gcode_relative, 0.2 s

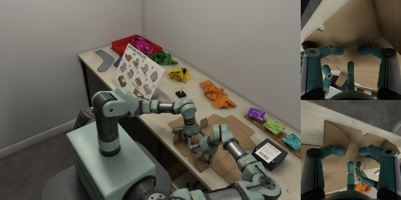R 513 -19 43, 4 32 -95, 21 92 32, 39, tips 0 -27 133, 24 14 133, -24 14 133. L 547 52 14, 7 -35 -94, 2 94 -35, 40, tips 0 28 132, 24 -14 133, -24 -14 133. Base. Camera -149 -433 984, 48 61 -63, 80 -60 3

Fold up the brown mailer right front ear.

T1 G91 G1 X0.7 Y0.4 Z-0.1 A0.0 B0.0 C0.0 S41.2
T1 M100 (thumb) 0.0 -1.2 -0.7
T2 G91 G1 X0.0 Y0.0 Z0.0 A0.0 B0.0 C0.0 S42.0
